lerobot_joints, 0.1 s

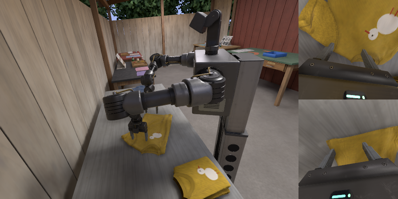R joints 90 19 -115 108 -67 -8 86, 456 -150 47, 0 -1 -100, -100 -2 0, 84. L joints 87 25 -111 110 -70 -10 84, 452 176 47, 0 0 -100, -100 -1 0, 84. Torso joints 760. Base. Camera 146 820 680, 28 -85 -45, -96 -27 -9
{"right_j1.pos": 89.5, "right_j2.pos": 19.5, "right_j3.pos": -114.8, "right_j4.pos": 107.5, "right_j5.pos": -66.5, "right_j6.pos": -7.7, "right_j7.pos": 85.5, "right_grip.pos": 76, "left_j1.pos": 87.0, "left_j2.pos": 24.8, "left_j3.pos": -110.8, "left_j4.pos": 109.8, "left_j5.pos": -70.0, "left_j6.pos": -9.9, "left_j7.pos": 84.4, "left_grip.pos": 77, "t1.pos": 760.0, "forward.pos": 0.0, "left.pos": 0.0, "turn_left.pos": 0.0}

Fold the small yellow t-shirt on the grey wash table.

{"right_j1.pos": 87.7, "right_j2.pos": 19.1, "right_j3.pos": -115.3, "right_j4.pos": 106.0, "right_j5.pos": -65.6, "right_j6.pos": -9.0, "right_j7.pos": 84.4, "right_grip.pos": 76, "left_j1.pos": 85.2, "left_j2.pos": 24.4, "left_j3.pos": -111.3, "left_j4.pos": 108.1, "left_j5.pos": -68.9, "left_j6.pos": -11.2, "left_j7.pos": 83.0, "left_grip.pos": 77, "t1.pos": 760.0, "forward.pos": 0.0, "left.pos": 0.0, "turn_left.pos": 0.0}
